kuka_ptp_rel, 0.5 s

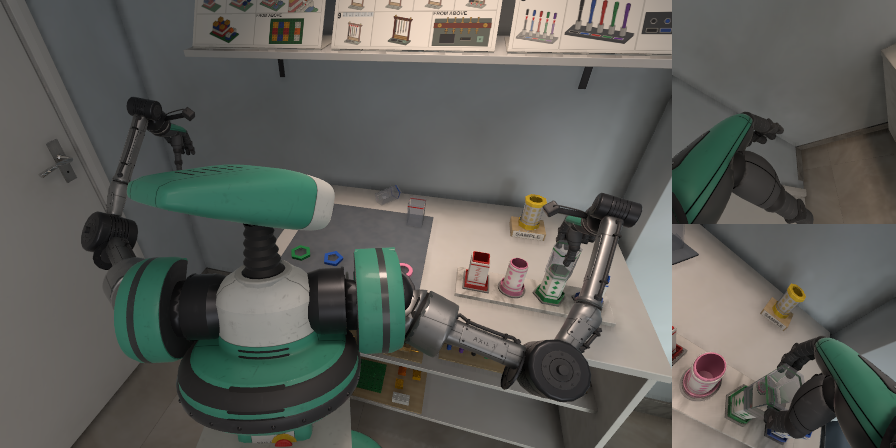R joints 135 123 -82 95 85 -85 -12, 299 -682 165, 0 0 -100, 94 -33 0, 48, tips 15 14 124, 24 77 125, 7 77 125, -10 43 56, -22 42 51. L joints 105 43 -42 73 58 -98 15, 669 328 287, 0 0 -100, -100 0 0, 96, tips 15 12 123, 21 -106 124, 4 -106 125, -13 -107 122, -28 -104 102. Torso joints 115. Base. Camera -386 -146 784, 81 2 -59, -1 -100 -5

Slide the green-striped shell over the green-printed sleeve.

R: PTP_REL {A1 -0.18, A2 2.97, A3 -4.51, A4 1.70, A5 0.07, A6 4.77, A7 -0.82}
R: GRIP(32.6)
